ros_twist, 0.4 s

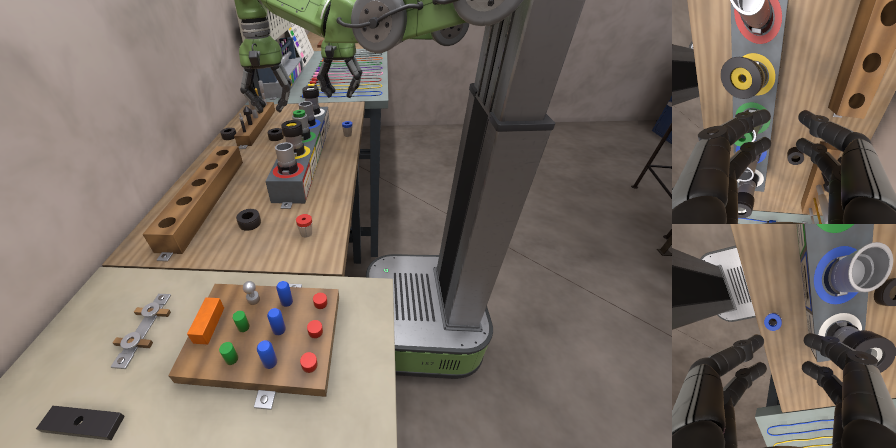R 296 -165 991, 0 0 -100, 99 -17 0, 44, tips 18 -30 146, 18 30 146, -18 29 146, -18 -30 146. L 452 33 1028, 1 0 -100, 99 10 1, 30, tips 18 23 146, 18 -23 146, -18 -23 146, -18 23 146. Base. Camera 191 821 1304, 12 -76 -64, -99 -10 -7

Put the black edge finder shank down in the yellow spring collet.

right_twist: {linear: {x: -0.037, y: 0.007, z: -0.135}, angular: {x: 0.00, y: -0.01, z: 0.17}}
right_gripper: {position: 0.044}
right_thumb: {thumb_x: 0.000, thumb_y: 0.000, thumb_z: 0.000}
right_index: {index_x: 0.000, index_y: 0.000, index_z: 0.000}
right_middle: {middle_x: 0.000, middle_y: 0.000, middle_z: 0.000}
right_ring: {ring_x: 0.000, ring_y: 0.000, ring_z: 0.000}
left_twist: {linear: {x: 0.105, y: -0.090, z: -0.036}, angular: {x: -0.06, y: 0.00, z: 1.95}}
left_gripper: {position: 0.027}
left_thumb: {thumb_x: 0.000, thumb_y: -0.009, thumb_z: -0.001}
left_index: {index_x: 0.000, index_y: 0.004, index_z: 0.002}
left_middle: {middle_x: 0.000, middle_y: 0.004, middle_z: -0.001}
left_ring: {ring_x: 0.000, ring_y: -0.004, ring_z: -0.001}
cmd_vel: {linear: {x: 0.000, y: 0.000}, angular: {z: 0.000}}
